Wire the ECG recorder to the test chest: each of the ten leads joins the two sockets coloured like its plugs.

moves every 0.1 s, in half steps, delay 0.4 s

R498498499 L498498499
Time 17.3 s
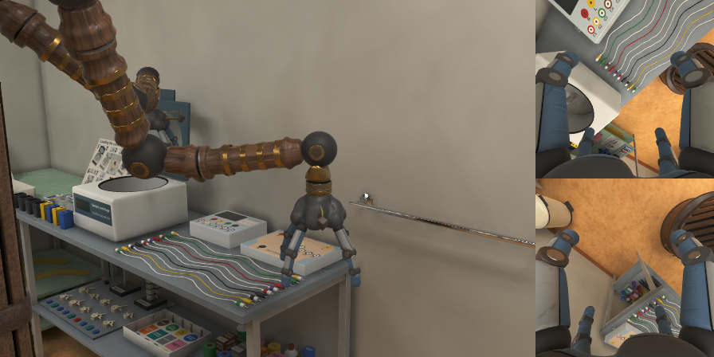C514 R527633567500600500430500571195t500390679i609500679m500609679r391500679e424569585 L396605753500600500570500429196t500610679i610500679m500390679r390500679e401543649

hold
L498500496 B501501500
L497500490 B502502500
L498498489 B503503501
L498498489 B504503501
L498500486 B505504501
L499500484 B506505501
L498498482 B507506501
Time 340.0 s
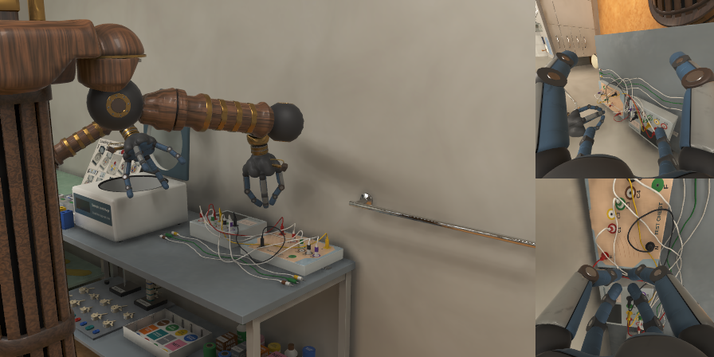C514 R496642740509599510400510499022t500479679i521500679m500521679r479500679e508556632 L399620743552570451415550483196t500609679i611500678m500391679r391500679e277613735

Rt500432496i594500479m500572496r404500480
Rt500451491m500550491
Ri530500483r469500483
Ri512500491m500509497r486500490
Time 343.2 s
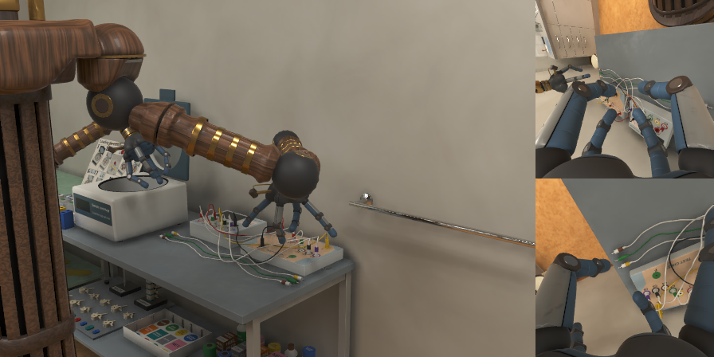C514 R514650667501600500551500586054t500457674i646500657m500531663r354500658e511579561 L399619742552570451415550483056t500541679i534500679m500465679r466500679e277613735

R500580497t500504499m500496500e485532507 Lt500503502i507500503m500494503r494500503
R498568499t500504500 Lt500501501i504500502m500497502r497500502
R497544498t500504500 Lt500492497i490500496m500511496r510500496
R498522499t500505500 Lt500498500i502500501m500497501r497500501
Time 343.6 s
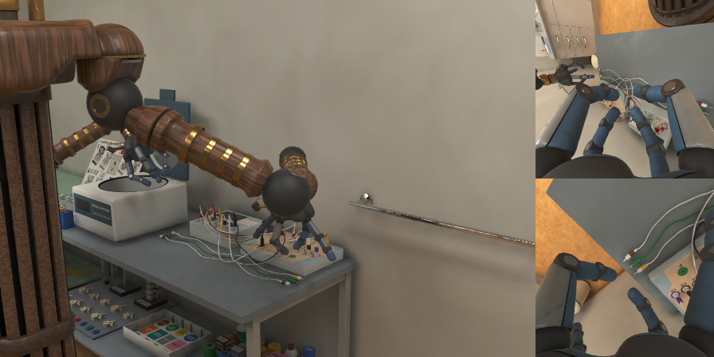C514 R516664661499600500567501574028t500472663i646500657m500519663r354500658e506589557 L399619742552570451415550483041t500533678i527500677m500473677r473500677e277613735

R498506499t500505500
R498500499t500505500
Rt500505500
Rt500502498i499500501m500495497r501500501 Lm500499500
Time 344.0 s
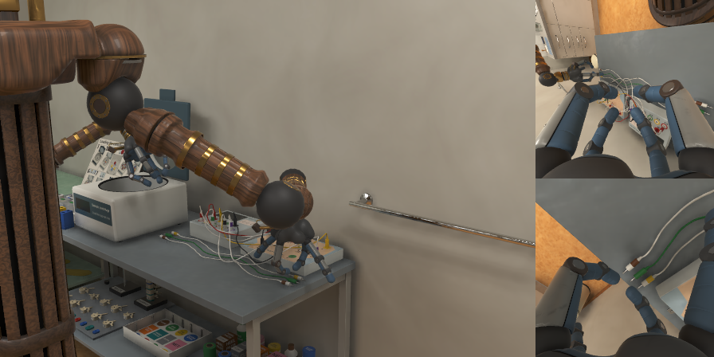C514 R516677660499600500567501574020t500477663i646500657m500516663r354500658e504593558 L399620743552570451415550483034t500529677i525500676m500476676r476500676e277613735

Rt500501500i501500500m500499500r499500500
Rt500501501m500501501
Rt500501501
R497498500i499500501 L497498500
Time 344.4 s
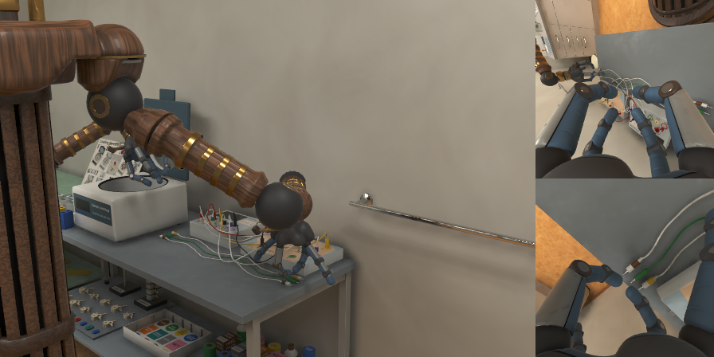C514 R516677660500600500567500574013t500483663i646500657m500516663r354500658e504593558 L399620743552570451415550483045t500532678i531500679m500468679r468500679e277613735

hold
hold
hold
R498502499500504500500
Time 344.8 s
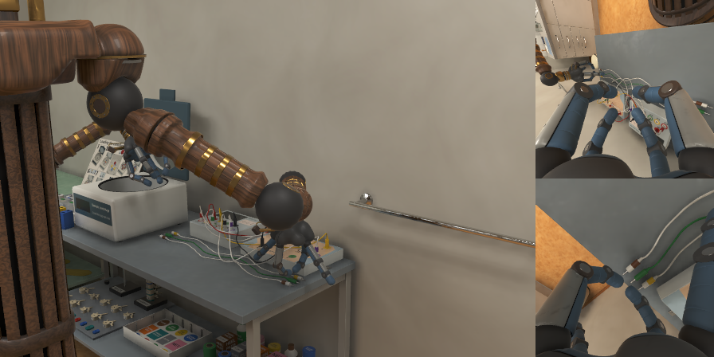C514 R516677661500600500567500574012t500484663i647500657m500515663r355500659e504593558 L399619743552570451415550483045t500532678i532500679m500468679r468500679e277613735

R498508499500506500500
R498520499500504500500
R498532499500502500500
R498538499
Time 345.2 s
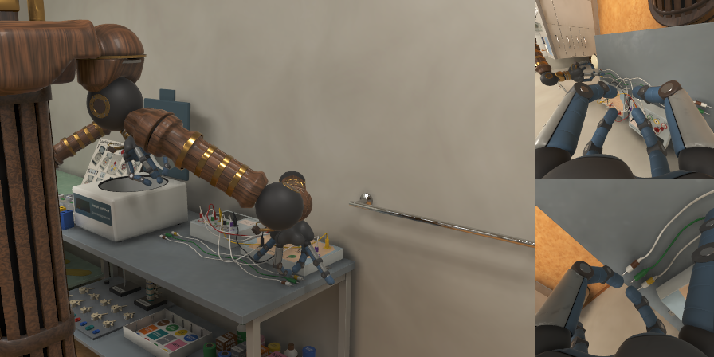C514 R516678661500600500568500574012t500484663i646500658m500516663r355500659e503593558 L399619743552570451415550483045t500532678i532500679m500468679r468500679e277613735

R498534499
R500524497
R500512497 L497500498
hold
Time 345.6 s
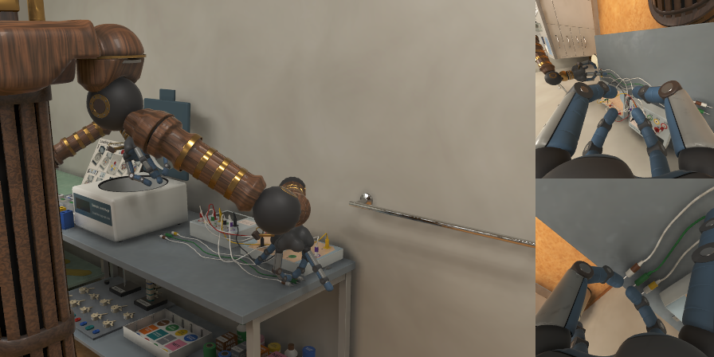C514 R516684661499600500569501572012t500484663i646500658m500516663r355500659e502596559 L399619743552570451415550483045t500532678i532500679m500468679r468500679e277613735

R498500499
hold
hold
hold
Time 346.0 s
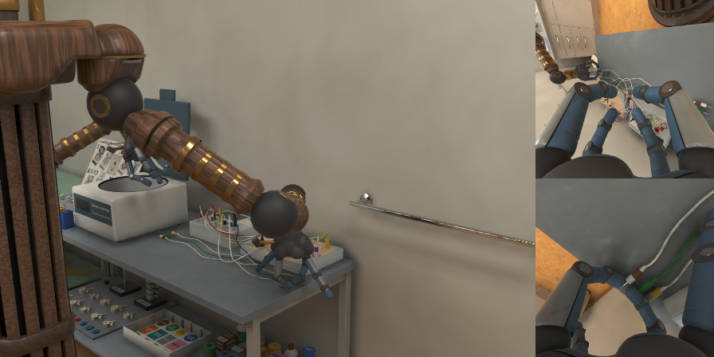C514 R516688661499600500569500572012t500484663i646500658m500515663r355500659e501598559 L399620743552570451415550483045t500532678i532500679m500468679r468500679e277613735

Rt500505500m500495500
hold
Rt500505500m500495500
Rt500505500m500495500
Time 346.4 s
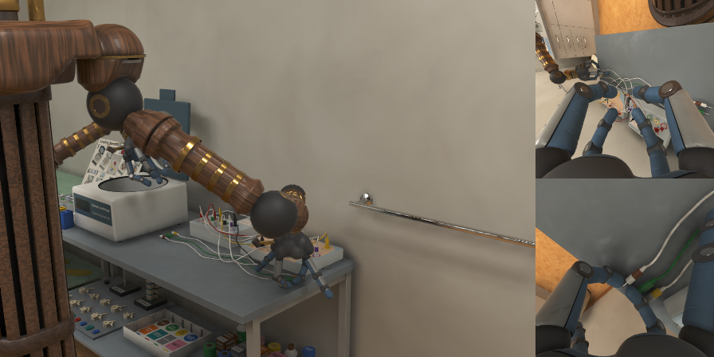C514 R516688661499600500569500572012t500484663i646500658m500515663r355500659e501598559 L399620743552570451415550483045t500532678i532500679m500468679r468500679e277613735

Rt500505500m500495500
Rt500502499m500497498r499500499
Rt500502497i498500502m500495496r501500500
Rt500504497i497500503m500493495r501500501
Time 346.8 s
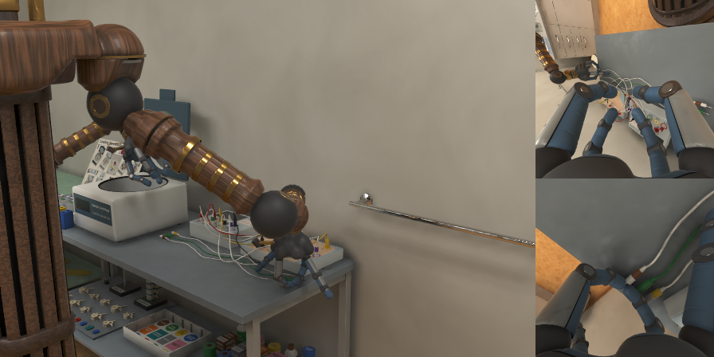C514 R516688661499600500569500572000t500490663i646500658m500509663r355500659e501598559 L399620743552570451415550483045t500532678i532500679m500468679r468500679e277613735

Rt500505497i496500503r501500501
Ri496500503m500493495r501500500
R498494499t500505496i496500503m500492494r502500502e505492506
R498486499t500506495i492500506m500491493r504500503
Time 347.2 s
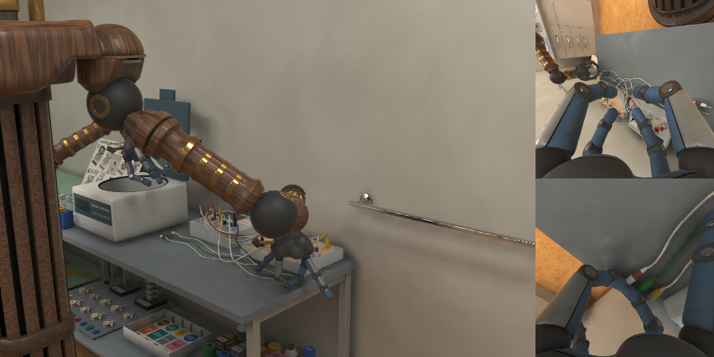C514 R516688661499600500569500572000t500492663i645500659m500508663r359500662e501598559 L399620743552570451415550483045t500532678i532500679m500468679r468500679e277613735

R498472499i492500506m500490493r508500506
R498454499t500507495i492500506m500489492r507500505
R492434497502500501500t500507494i492500505m500488491r507500505
R481416492505500506500t500508493i493500504m500488490r506500504e511474478
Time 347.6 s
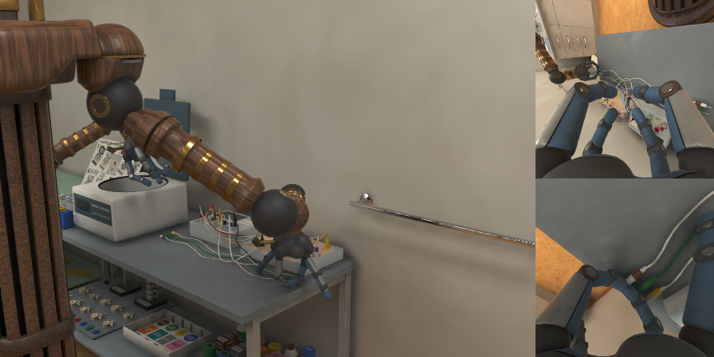C514 R516686661499600500569500572000t500492663i638500664m500508663r361500663e501597559 L399620743552570451415550483045t500532678i532500679m500468679r468500679e277613735

R471398489509500511500i494500504m500487489r506500504e507472466 L500498497
R457386484514500515500t500509493i494500503m500486489e498478454 L501498496
R447380482518500520500t500509492m500485488e491484447 L508496489
R442380481518500523500t500510492i498500500e488488448 L521494473
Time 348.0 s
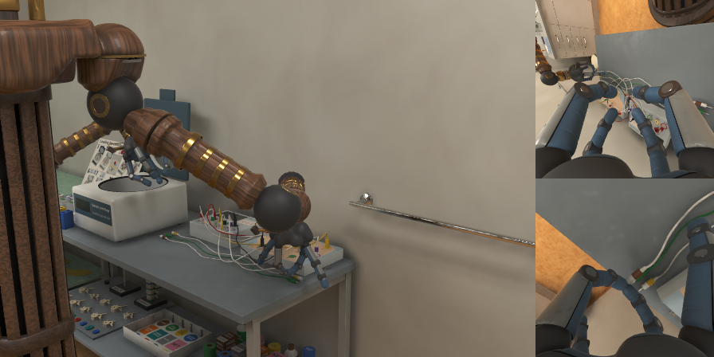C514 R514673660498600502569500572000t500492663i628500671m500508663r369500670e503592555 L399620743552570451415550483045t500532678i532500679m500468679r468500679e277613735

R441382480518500523500t500510491i502500499m500484486r499500499e486492454 L539492454
R441384480520500524500t500511491i503500498m500483486e482496456 L563488432
R441382480520500524500i503500499m500483485e483496461 L580484414
R441382480520500524500t500512490i502500499m500482484r501500500e484498467 L587482405
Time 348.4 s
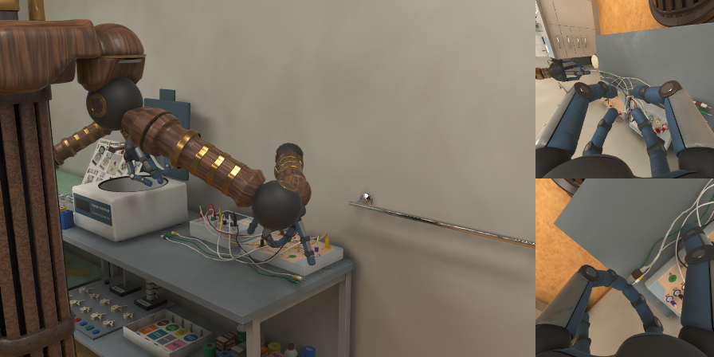C514 R503647657486598514569500572000t500492663i622500674m500508663r373500672e501588544 L401619740552570451415550483045t500532678i532500679m500468679r468500679e279613735

R439382482520498524500m500481484e485500472 L589482401
R439382482520498524500t500513489m500480483r502500501e487500476 L589482401
R439382482521500522500i499500501m500480482e488500479 L589482401
R439384482521500522500e488500482 L588482403
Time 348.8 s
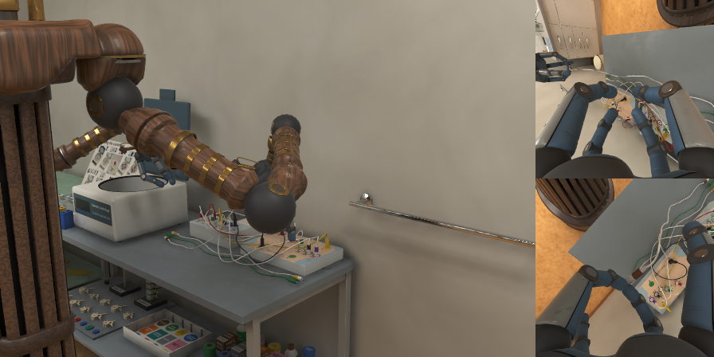C514 R490621653471591529570500572000t500492663i626500672m500508663r373500671e497587534 L418616723551571451415550483045t500532679i532500679m500468679r468500679e291614740

R441390483518498523500t500514487i498500501m500478480r502500501e493498485 L589482401
R449404486517498522500e496500492 L589482401
R463434491513498516500t500515487i497500501m500477479r503500501 L587482405
R483478496509498511500 L584482408
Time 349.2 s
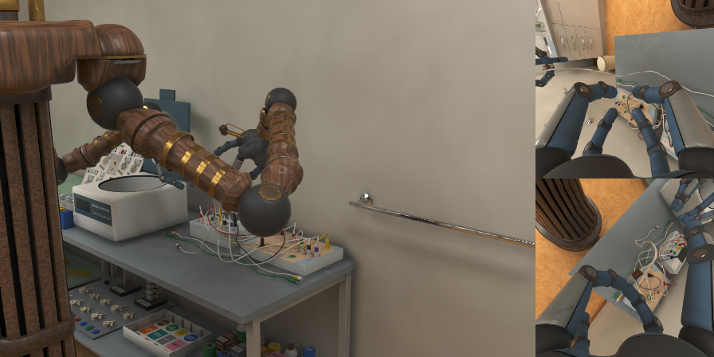C514 R476595650458581541570499572000t500492663i626500672m500508663r375500672e495586529 L438613702550571451415549483045t500532679i532500679m500468679r468500679e312613746

R504524501505500506500t500516485i498500501m500476477r502500501 L575484418e599484494
R521568505 L558488435e576484492
R531600507i498500501m500475476r502500502 L536490459e547492492
R537616509t500517484i497500502m500474474r503500502 L515494482e522498493
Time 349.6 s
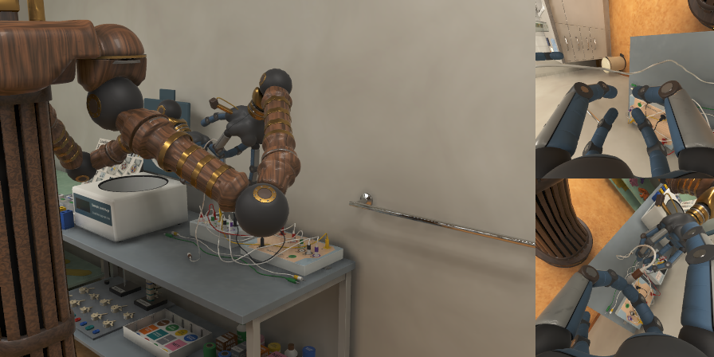C514 R469582648450572548569500572000t500492663i622500674m500508663r378500673e493587527 L458609681550571451414549484045t500532679i532500679m500468679r468500679e338610748

R540620509 L503498495e505502496
R543622508t500518483i497500501m500473473r503500501 Le500502500
R541618507 Li501500500
R537606506i496499502m500472472r502500501
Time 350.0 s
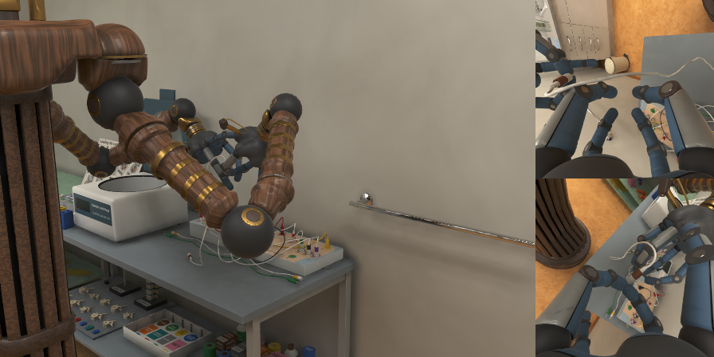C514 R476602649448570549569501572000t500492663i620500675m500508663r380500675e483600527 L467607671551571451415549483045t500532679i532500679m500468679r468500679e350607747

R529584504e487518508
R519556501e495506504 Li499497499
R509528501 L496498499i500499500
R502508501 L497500498
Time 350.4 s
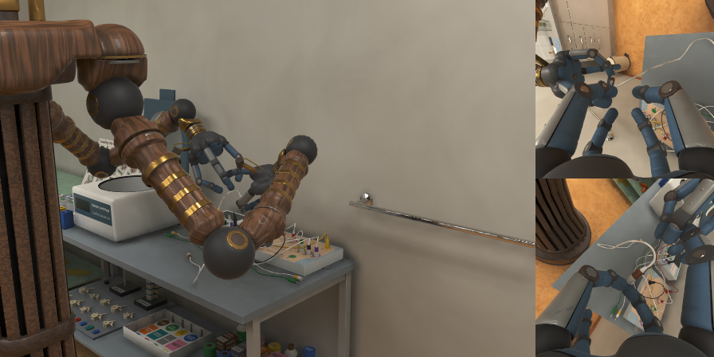C514 R485627651447569549569501572000t500492663i622501674m500508663r383500676e475610529 L468608671551571451415550483045t500532679i533502679m500468679r468500679e350607747

Rt500517484i499500500m500474474r502500501 L502506494
Rt500514488i496500501m500478480r504500502 L509518487
Rt500510491i494500502m500483485r506500502 L521532478
Rt500509493i497500501m500486488r503500501 L533544467
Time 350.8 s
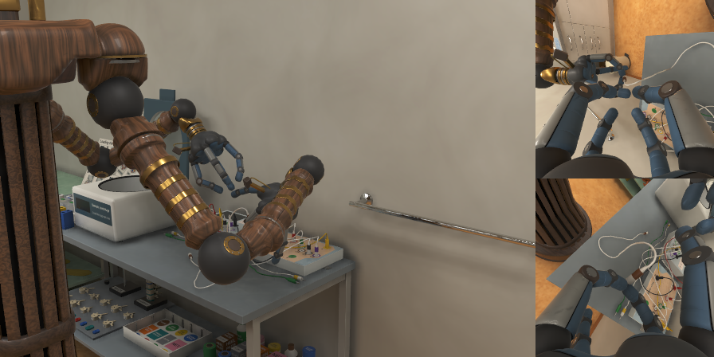C514 R488636651448570549569501572000t500492663i616500677m500508663r383500677e474612530 L468607671551571451415550483045t500532679i532500679m500468679r468500679e350607747

Ri501500500r500500499 L539554459
Ri503500499r497500499 L540558457
L536556459e524516473
L531546466
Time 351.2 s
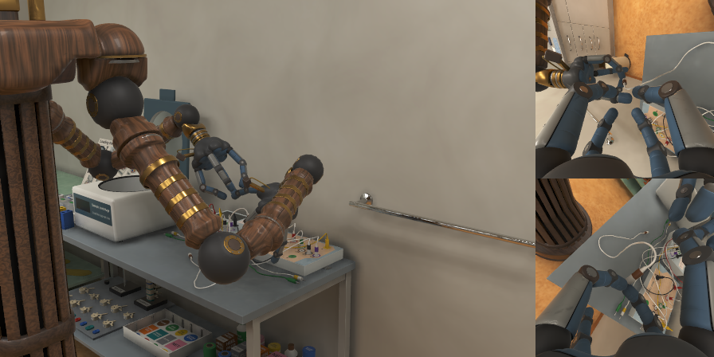C514 R488636651449571549569501572000t500492663i611500678m500508663r389500679e474612529 L473614666551571451415550483045t500532679i533500679m500468679r468500679e354610744

L522534476
L511518488
L502506494
hold
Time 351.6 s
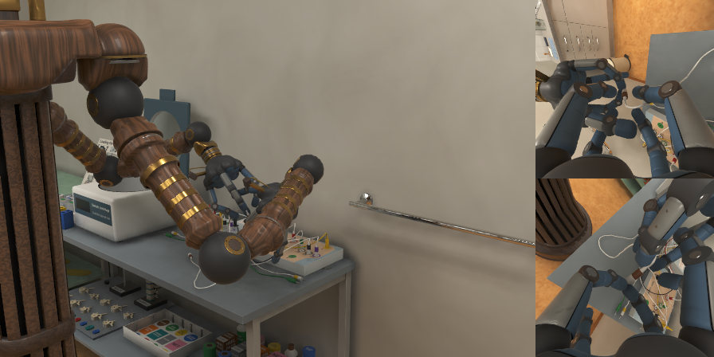C514 R489636651449571549569501572000t500492663i614500678m500508664r385500678e474612529 L482626657551571451415550483045t500532679i533500679m500468679r468500679e359613737

hold
L497498500
hold
hold
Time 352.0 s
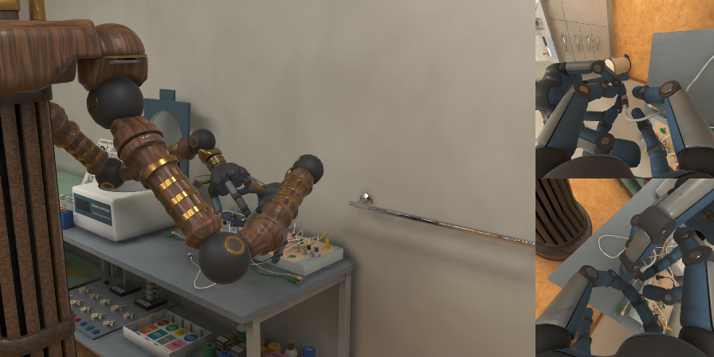C514 R488636651449571549569501572000t500492663i614500678m500508664r385500678e474612530 L483629655551571451415550483045t500532679i533500679m500468679r468500679e360614736

hold
R496498499 L496498502
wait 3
Lt500496500i495500500m500505500r505500500
L496496499
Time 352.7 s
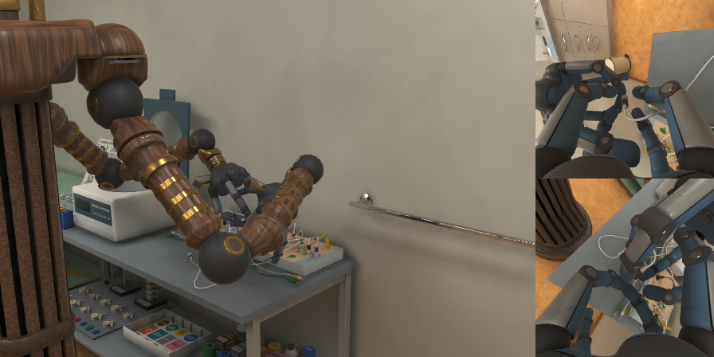C514 R488636651449571549569501572000t500492663i614500678m500508664r385500678e474612529 L483629656551571451415550483045t500532679i533500679m500468679r468500679e360614736

L494496501500500497500t500496500i494500500m500505500r505500500
Lt500496500i494500500m500505500r506500500
Lt500496500i494500500m500505500r505500500
L497496500t500496500i494500500m500505500r506500500
Lt500496501i494500500m500505500r506500500
Lt500496501i494500500m500505500r506500500
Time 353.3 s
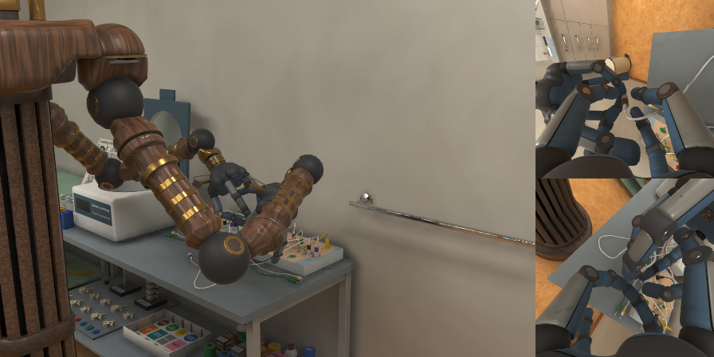C514 R488636651449571549569501572000t500492663i614500678m500508664r385500678e474612529 L483629656552570451416551483036t500528679i527500679m500473679r473500679e359615736

Lt500495500i494500499m500505500r506500499
Lt500494499i493500499m500506499r506500499
Lt500494500i494500500m500506500r506500500
Lt500495500i495500500m500505500r505500500
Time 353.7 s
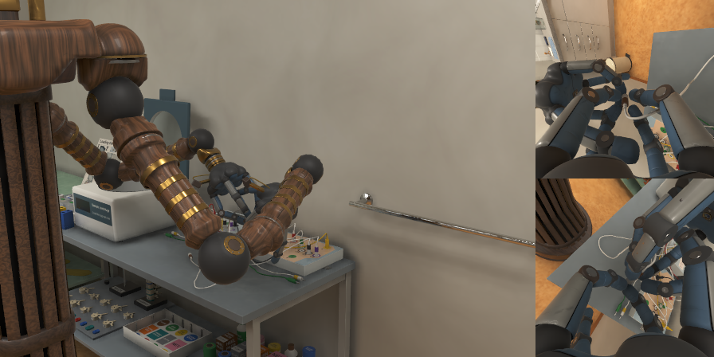C514 R488636651449571549569501572000t500492663i614500678m500508664r385500678e474612529 L483629656552570451416551483025t500523679i520500680m500479679r480500679e359615736

Lt500495500i500500499m500505500r500500499
Rt500509492i501500499m500484486r499500499 Lt500498499i496500498m500502499r504500498
Ri501500500m500485487 Lt500485490i475501485m500522486r524500485
Lt500472479i458501467m500539468r542500468
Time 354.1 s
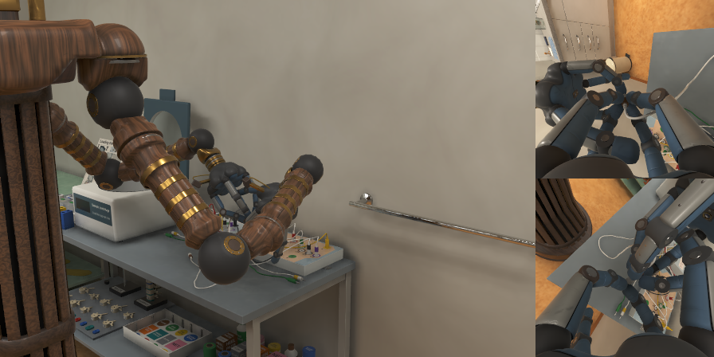C514 R488636651449571549569501572000t500492663i614500678m500508664r385500678e474612529 L483629656552570451416551483012t500516679i515500680m500485679r485500680e359615736

Lt500463470i448501451m500549453r551500452
hold
Lt500465472i450501452
hold
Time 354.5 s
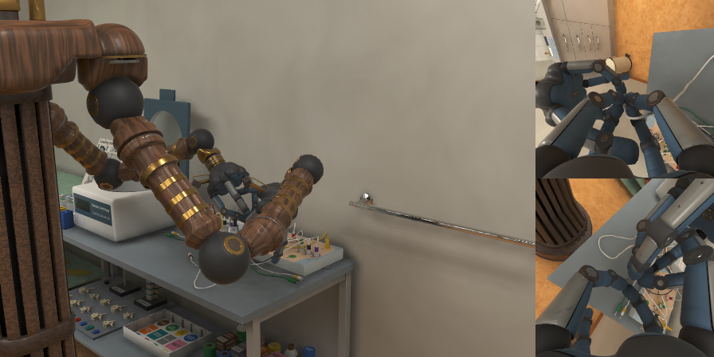C514 R488636651449571549569501572000t500492663i615500677m500508663r385500677e474612529 L483629656552570451416551483007t500513678i513499679m500487678r487500679e359615736

Rt500506495m500489491
Rt500502498m500496497
Rt500499500m500501500
Rt500498500
Rt500498500m500502500
Rt500497500m500503500
Rt500495500i506500497m500507500r494500498
Rt500494500i517500491r485500492
Ri523500486r483500490
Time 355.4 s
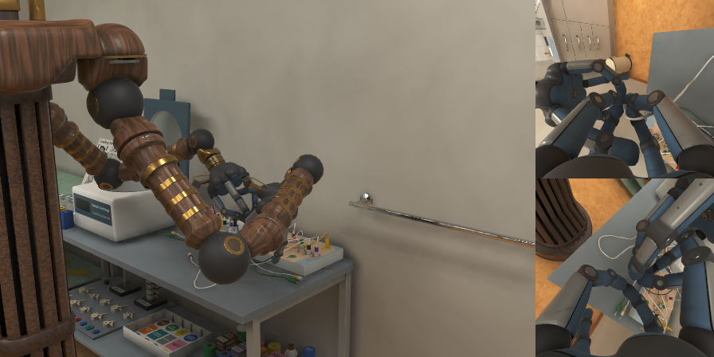C514 R488636651449571549569501572000t500491663i615500677m500509663r385500677e474612529 L483629656552570451416551483006t500513678i512499679m500488678r487500678e359615736

Ri518500488m500502500r484500490
Ri514500490r486500491
Ri509500493r489500492
Ri508500494r493500494
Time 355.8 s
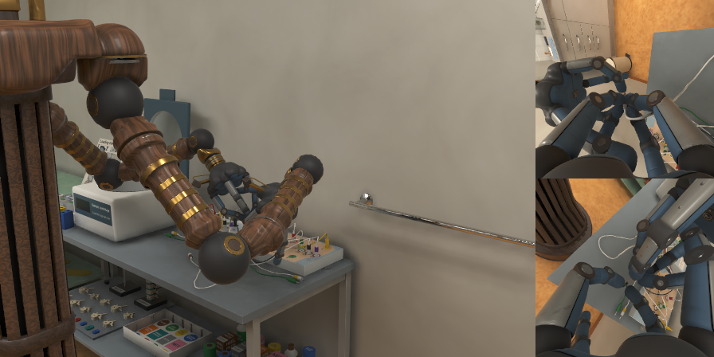C514 R488636651449571549569501572011t500484663i630500670m500515663r372500670e474612529 L483629656552570451416551483006t500513678i512499679m500488678r487500678e359615736

R497500500i506500495r496500497
R500502497r495500496
R506504492i506500494r497500497
R512506486 L494502501
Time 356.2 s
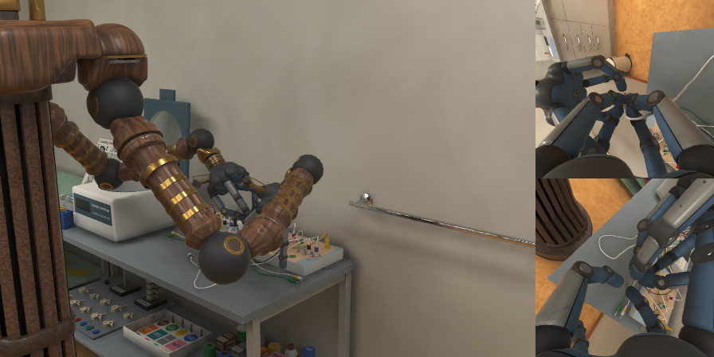C514 R488636651449571548569501572012t500484663i640500663m500516663r358500661e474612529 L483628656552570451416551483006t500513678i512499679m500488678r487500678e359615736

R518498478i507500494r499500499 L485500511
R525486471i504500497r496500496 L473498525500498500500
R534474465 L460498550499492504500e457506516
R536470462 L452502571499484509500e447504519
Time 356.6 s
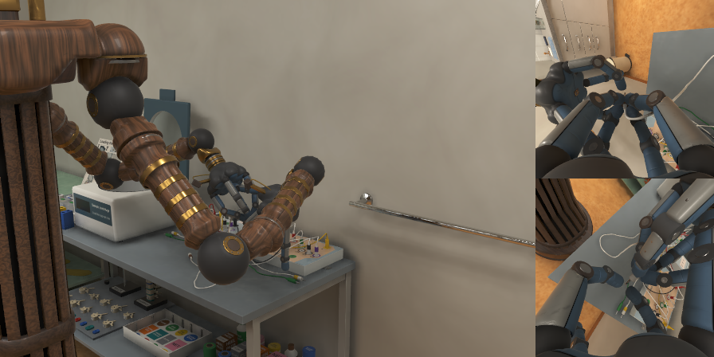C514 R490637650449571549569500572012t500484663i642500661m500516663r357500660e473612529 L483629656552570451416551483006t500513678i512499679m500488678r487500678e359615736

R527472472504496498500 L452506596497470518500e446504518
R514478488506492495500 L457510614499456526500e455500515
R492480514512482486500 L464510624498448530500e471492516
R475478536519470479500 L469512627499444533500e483484520
